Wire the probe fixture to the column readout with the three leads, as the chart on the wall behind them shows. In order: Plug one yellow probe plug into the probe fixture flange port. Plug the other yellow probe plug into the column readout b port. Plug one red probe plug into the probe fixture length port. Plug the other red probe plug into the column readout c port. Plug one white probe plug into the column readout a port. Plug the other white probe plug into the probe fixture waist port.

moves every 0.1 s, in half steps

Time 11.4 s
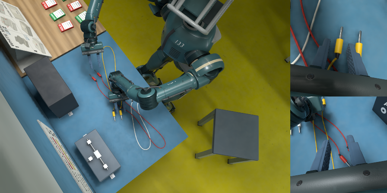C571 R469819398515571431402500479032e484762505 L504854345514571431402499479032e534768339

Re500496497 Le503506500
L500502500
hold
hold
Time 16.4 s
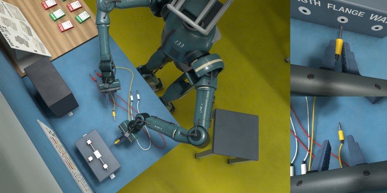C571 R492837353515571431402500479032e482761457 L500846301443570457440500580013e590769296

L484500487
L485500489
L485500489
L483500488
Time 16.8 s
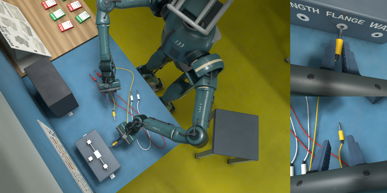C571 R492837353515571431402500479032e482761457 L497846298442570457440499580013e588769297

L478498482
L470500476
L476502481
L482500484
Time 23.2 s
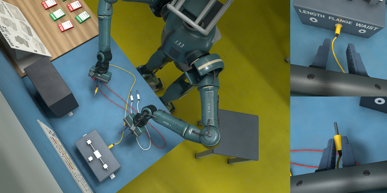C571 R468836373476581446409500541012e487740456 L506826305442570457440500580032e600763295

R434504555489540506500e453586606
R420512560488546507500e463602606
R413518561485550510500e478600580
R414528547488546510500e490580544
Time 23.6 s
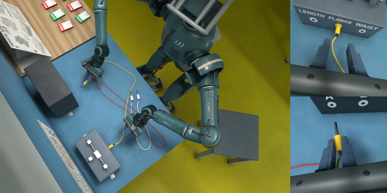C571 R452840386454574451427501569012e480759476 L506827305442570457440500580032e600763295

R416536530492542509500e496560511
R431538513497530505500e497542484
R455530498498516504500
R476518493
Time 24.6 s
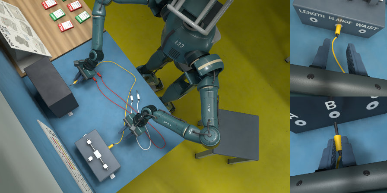C571 R439847388443571458441500581012e479770474 L506827305442570457440500580032e600763295

R491500495
R483500488500502500500
R481498487
R484498487
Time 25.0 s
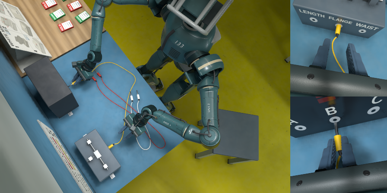C571 R436847386443571459442500581012e479770472 L506827305442570457440500580032e600763295

R483500488
R483500488
R481498487
R481500487
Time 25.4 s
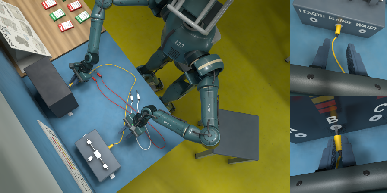C571 R433847384443571459442500581012e480771469 L506827305442570457440500580032e600763295

R477500485
R480500485
R477500485
R475498482
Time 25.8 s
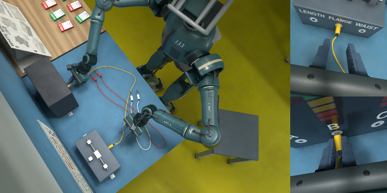C571 R431847382443571459442500581012e480771466 L507826306442570457440500580032e600763295

R481498487
R485498491
R491498495498500501500
R496498498
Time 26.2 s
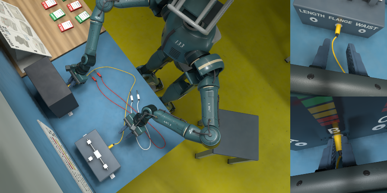C571 R429847381444572459442500581012e480771465 L507826306442570457440500580032e600763295

R497498500
hold
hold
R496498498500500500520 L492500519500506500500
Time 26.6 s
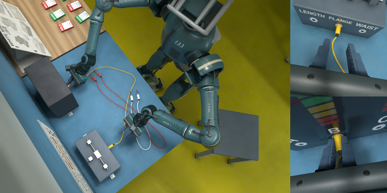C571 R429847381444572459442501581012e480771466 L506827305442570457440500580032e600763295

L484502544500514500500
L473502574500526500500
R503498503 L465502596500536500500e451494507
R510482510 L463502606500544500500e449490508
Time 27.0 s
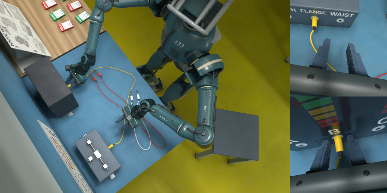C571 R429846381444572459442500581032e480771466 L500827322435570470458500591032e593763296

R519462520498502501500 L464502607502546499500
R529438541498512501500 L464502604502548499500
R534424563500526500500e498450554 L466500603500550500500
R530426571502540499500e501450543 L467502599500550500500
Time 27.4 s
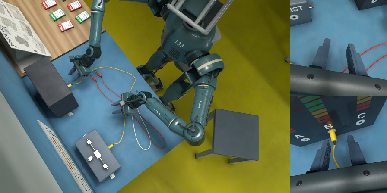C571 R435833391439571466452501588032e479763475 L493827344429570494492501600032e583761298

R523438572500552500500e503460523 L469504598502550499500
R518450573500558500500e503470510 L469506598502550499500
R516458573500560500500e504472502 L471506597501550502500
R514464571502562499500e503478495 L472508598501550502500
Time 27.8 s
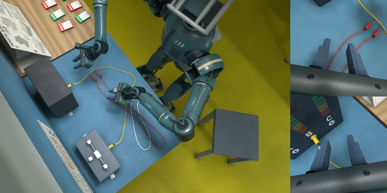C571 R439822406430571493491502600032e480756479 L486829365432570520528500596032e571758303

R513470569503564500500 L473510597500552500500
R513474567503562500500 L474514594500550500500
R515482568502564499500 L475520593500550500500
R515488568500564500500 L477526586502546499500
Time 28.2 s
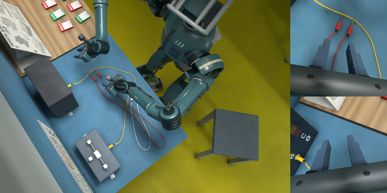C571 R442817420434571524535501594032e480754478 L481832385444571543561500579032e556752314

R515494565500562500500 L480528576502540499500
R515502560503558500500 L485526554500526500500
R516510554503552500500 L491520533500514500500
R515516540502536499500 L497512515
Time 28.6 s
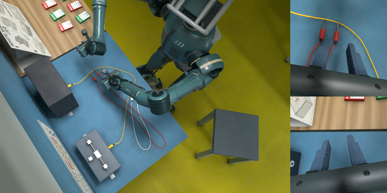C571 R445818431446571546566501575032e480757476 L478837395452571552573500568032e544747328

R509518526500520500500
R503512513
hold
hold
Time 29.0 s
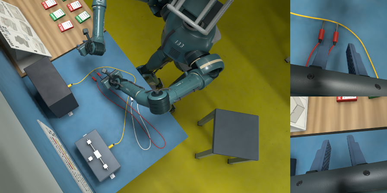C571 R446820434451570551572501569032e480758477 L478837395452571552573500568032e543748329

L489514509
L478528518500498500500
L468548527500496500500
L464560529498494501500
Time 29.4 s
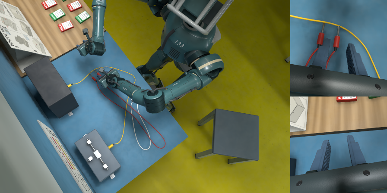C571 R446820434451570551572501569032e480758477 L473845400451571551572500569032e540754332

L471562524
L481554515
L489540509
L497524505
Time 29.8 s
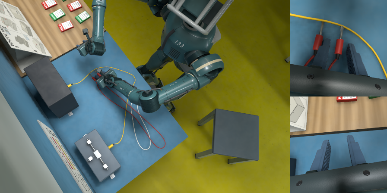C571 R446820434451570551572501569032e480758477 L469855403450571550571500570032e536766335

L498510501
hold
L499502498
L499502498500498500469
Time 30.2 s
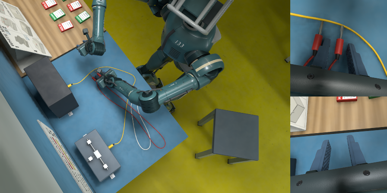C571 R446820434451570551572501569032e480758477 L469855403450571550571501570030e536767335

hold
hold
L503502503
hold
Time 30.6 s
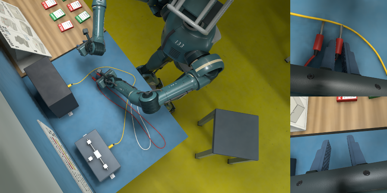C571 R446820434451570551572501569032e480758477 L469855402450571550571501571013e536768335

hold
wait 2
L502480496
L507454486500498500500
L518430462500490500500e537456447
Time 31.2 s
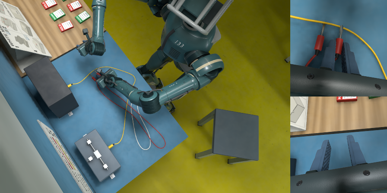C571 R446820434451571551572501569032e480758477 L469853402450571550571501571013e537764333

L533422436500480500500e561464419
R502500499 L545430414500470500500e580482406
Re500494497 L551444404500464500500e593502405
L553458397500460500500
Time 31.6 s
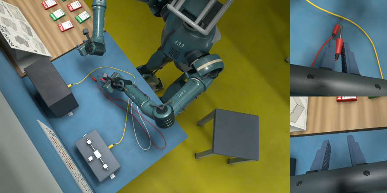C571 R446820434451571551572501569032e480758477 L478837385441571538555501583013e553760315

R502500496 L553470392500460500500
R509504482 L555482390500460500500
R519506464e503494459 L554486389500458500500
R534510434e507492427 L555492385500456500500
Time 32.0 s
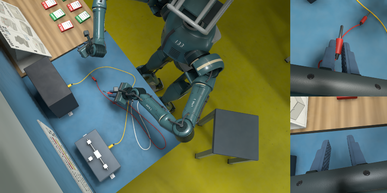C571 R448821431451571551572501569032e480757473 L490831362432570520528501596013e574762301

R546512411e512502407 L554496383500458500500
R552518400e520506395 L553500384500458500500
R553524400500500497500e529506393 L550502384499458498500
R551532401e536516396 L550508384499456498500
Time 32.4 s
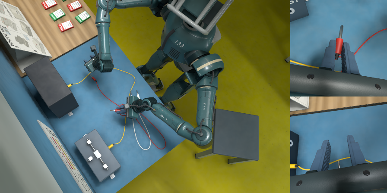C571 R458825411451571551572500569032e484758452 L501831338429570498498500600013e595765296

R548538404e539534403 L549512383500456500500
R543546413 L544516381500456500500
R538550427 L540520379500458500500
R525544451498498501500 L535526378499458498500
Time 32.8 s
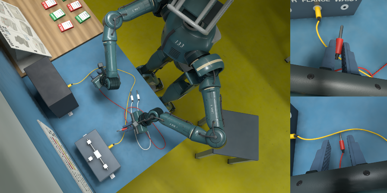C571 R467834393452571552573499569032e492766433 L510834313433570477467500594013e610767295

R513530471 L527532382499458498500
R504516489 L511538393500462500500
L498544409500468500500
L488538438500480500500
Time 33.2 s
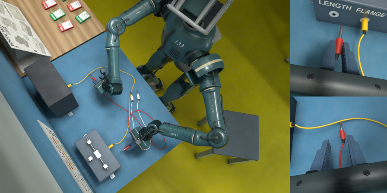C571 R469838389451571551572500569032e495770430 L514842290442571460443500582013e610770295

L482526466e465500498
L489512486e479496499
L495502497e494498499
hold
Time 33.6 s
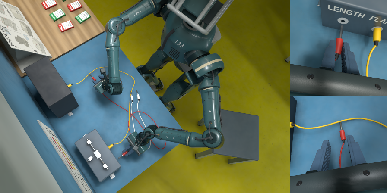C571 R469838389451571551572500569032e495769430 L511845285443571458440500580013e606770295

hold
hold
hold
L497500497
L492500494500500497500
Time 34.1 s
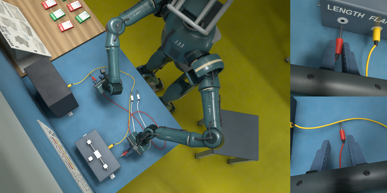C571 R469838389451571551572500569032e495770430 L511845285443571458440500580013e606770295

L487500490
L484500490
L484500487
L484500487
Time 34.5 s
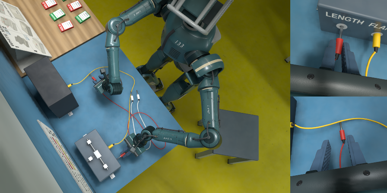C571 R469838389451571551572500569032e495770430 L508846283444572458440500580013e603769295

L481498487
L481498487
L479500484
L478500482
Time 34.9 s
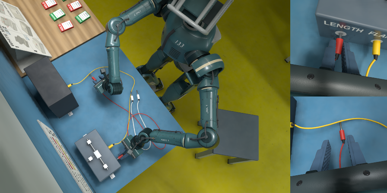C571 R469838389451571551572500569032e495770430 L505846281445572459440500580013e600769295

L478498482
L476498481
L479498484
L485498489
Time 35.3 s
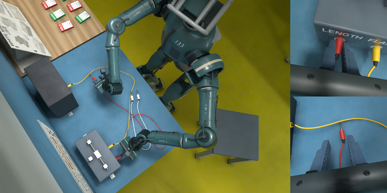C571 R469838389451571551572500569032e495770430 L503846279445572459440500580013e598769295

L491498492498500501500
L496498495
L497498497
L497498497
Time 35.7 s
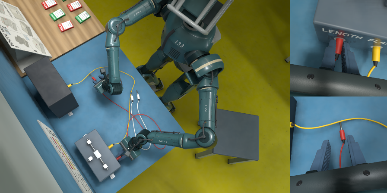C571 R469838389451571551572500569032e495770430 L503846279445572459440500580013e598769295

hold
hold
L500500500500500500500
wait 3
R493514511 L500500500500500500519
R487532521
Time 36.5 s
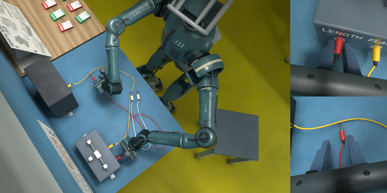C571 R468840390451571551572500569032e495770430 L503846279445572459440500580021e598769295

R479554531
R475566533502502499500 L501496502
R479566528 L512478508
R485556520500500500500 L528454518
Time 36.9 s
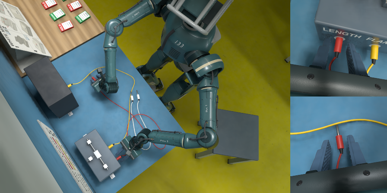C571 R464853396452571552573499569032e493777433 L505843280445572458440500580032e600769295

R492540509 L548430536
R497524505500500500468 L562420547
R498512501 L557434544
L544456531
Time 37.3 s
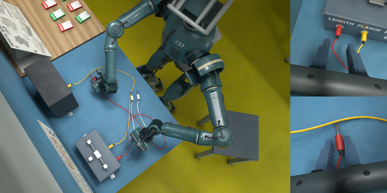C571 R463856397451570552573500569016e494780433 L516828289445572458440500580032e615766296

L521480516500500500500
hold
hold
hold
R501506504499500498500
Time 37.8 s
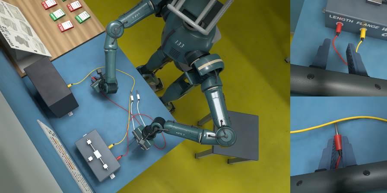C571 R463856397451570552573500569012e494780433 L518827290445572458440500580032e618766296

hold
hold
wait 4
L497500500
hold
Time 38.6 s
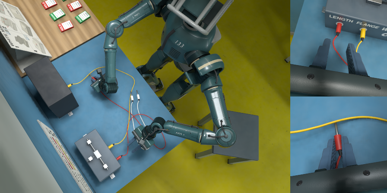C571 R463856397451571551572500569012e493780434 L518827290445572458440500580032e618766296

hold
hold
R505502496 L484492506498506507500
R510496490 L463482512496514514500
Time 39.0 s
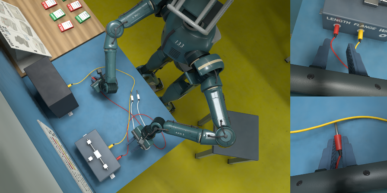C571 R463856397451571551573500569012e494780434 L517826291443571459441500581032e618766296

R514492483500498500500 L438472525493526524500
R514486483 L424464539491536530500
R508472491 L422458553490544532500
R497456503500498500500 L427458565490548532500
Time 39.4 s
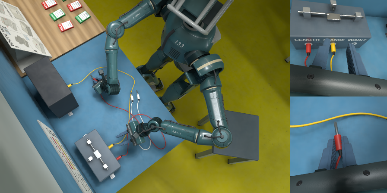C571 R465852394450571551572500570012e494779432 L500818300420554474467496594032e614767296

R477442513500480500500 L438464576492552528500
R464436519500460500500 L449470583491554523500
R457446523500448500500 L463476590491556520500
R457462523502444499500 L475484596493556516500
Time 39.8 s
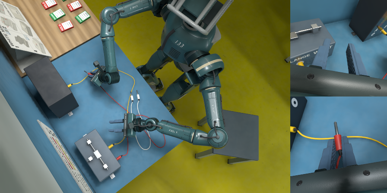C571 R458840398438571534548500587012e487766442 L490812318408539506506500600032e610768295

R454478522502442499500 L488494595493556511500
R452484521500442500500 L501502595491558508500
R451492519500442500500e481464581 L515510594490558503500
R453498515500442500500 L527520589489556499500
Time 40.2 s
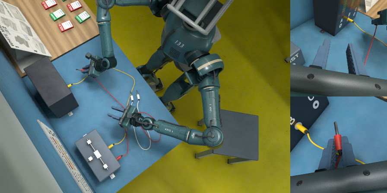C571 R449838402430571510514500599012e482757459 L491813335414536536541507591032e604765295

R452504514500442500500e484500594 L536530582488558495500
R450508512499442498500e487514598 L545538574487556490500e460472505
R448514509499442498500e492526597 L556544565484556487500e470482504
R449518503498442501500e497536585 L564550553483554483500e474492503
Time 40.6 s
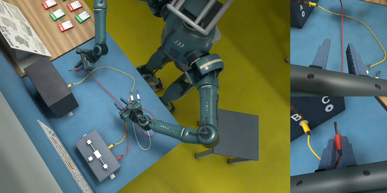C571 R438840404434571477467500594012e480759478 L501822353441548565577511562032e597759296

R448526496498446501500e501544564 L569552539482554481500e470496504
R447532492498454501500e500546538 L573556528481552480500e474502503
R457530486498472501500e499534508 L571554514479546478500e477506503
R471522487500488500500e498520488 L566546505479540478500e481506502
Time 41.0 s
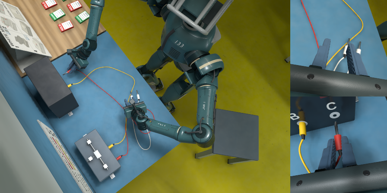C571 R428846403443571459442500581012e480767486 L516833358474565572595505530032e592759297

R487512490 L548534499485528484500e484506503
R495504497 L529522497490518490500e488504502
L513510497e497504500
L504502499
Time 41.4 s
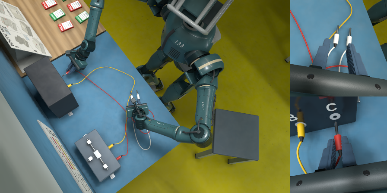C571 R427847402443571459441500581012e479768485 L522837357486570570598500519032e590760297

hold
hold
L500500500499500498500
R497500500
R493498498
